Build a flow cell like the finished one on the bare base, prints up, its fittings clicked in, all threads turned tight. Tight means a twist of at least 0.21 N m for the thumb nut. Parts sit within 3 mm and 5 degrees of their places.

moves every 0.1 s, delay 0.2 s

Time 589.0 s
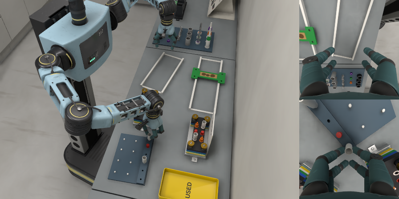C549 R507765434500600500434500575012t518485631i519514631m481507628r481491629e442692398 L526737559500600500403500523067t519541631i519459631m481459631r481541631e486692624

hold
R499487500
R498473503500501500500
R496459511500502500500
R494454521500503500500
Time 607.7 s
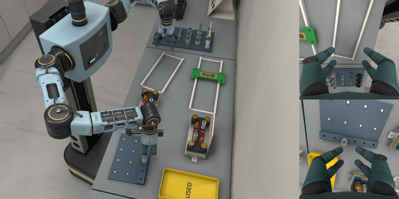C549 R504752404500600501500499600028t518478631i519522631m481522631r481478631e429687392 L526736559500600500403500523067t519541631i519459631m481459631r481541631e487693624

R499513499
hold
hold
R499500501500500500500
hold
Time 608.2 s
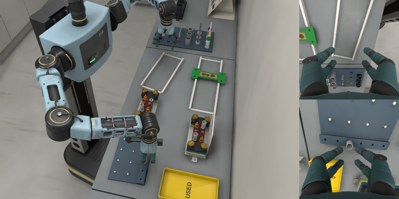C549 R503759401500600500506500600028t518478631i519522631m481522631r481478631e428690391 L526736559500600500403500523067t519541631i519459631m481459631r481541631e487693624

hold
R499499500
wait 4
R498507501
R498514501e502502501
R497517501
R498514500
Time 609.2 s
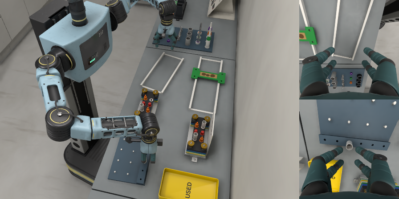C549 R503760401500600500506500600028t518478631i519522631m481522631r481478631e428690391 L526736559500600500403500523067t519541631i519459631m481459631r481541631e487693624

hold
R499503500
hold
Rt500505500i500494499m500496500r500505500
Rt500509500
Rt500504500i500495500m500496500r500505500
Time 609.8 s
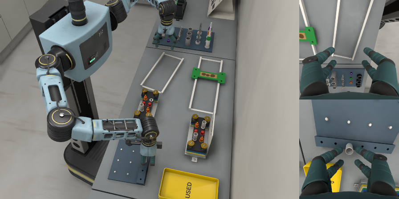C549 R503765401500600500506500600028t518478631i519522631m481522631r481478631e429691392 L526736559500600500403500523067t519541631i519459631m481459631r481541631e487692624

Rt500504500i500496500m500496500r500505500
Ri500496500m500496500r500505500
Rt500501500i500499500m500496500
Rt500502499i500496499m500497499r500503499
Rt500505498i500491497m500494497r500506497
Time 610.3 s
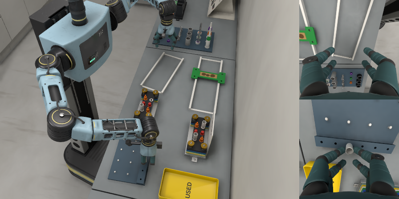C549 R503765401500600500506500600015t518485631i519516631m481516631r481485631e429691392 L526736559500600500403500523067t519541631i519459631m481459631r481541631e487692624

hold
Ri500491497m500495498r500505498
Rt500505498
hold
hold
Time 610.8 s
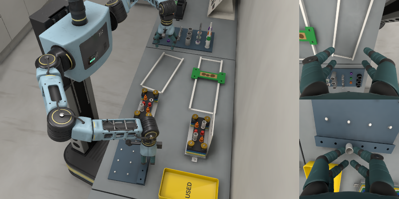C549 R503765401500600500506500600013t518486630i519515631m481509628r481492628e429691392 L526736559500600500403500523067t519541631i519459631m481459631r481541631e487692624

R499487501
R499473504
R500460514
R501456526
R503460542
R505468553e517486507
